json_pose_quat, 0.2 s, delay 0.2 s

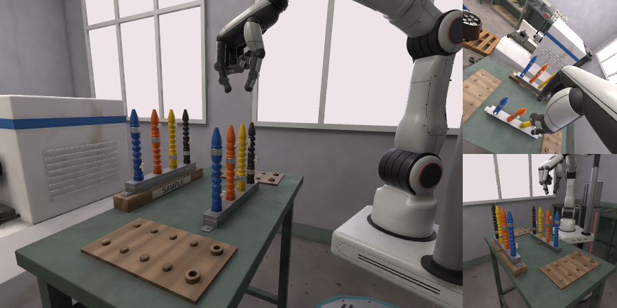R 368 393 1167, 0 0 -100, 92 39 0, 20, tips 21 38 176, 21 96 178, 9 62 105, -14 57 94, -30 55 84. Base. Camera -70 804 1108, 73 -65 -20, -66 -75 1
{"arm": {"position": [0.368, 0.393, 1.167], "rotation": [0.002, 0.554, 0.833, -0.001], "gripper": 0.020, "thumb": [0.021, 0.038, 0.176], "index": [0.021, 0.096, 0.178], "middle": [0.009, 0.062, 0.105], "ring": [-0.014, 0.057, 0.094], "little": [-0.030, 0.055, 0.084]}, "base": [0.000, 0.000, 0.000]}

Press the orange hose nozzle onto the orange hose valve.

{"done": true}
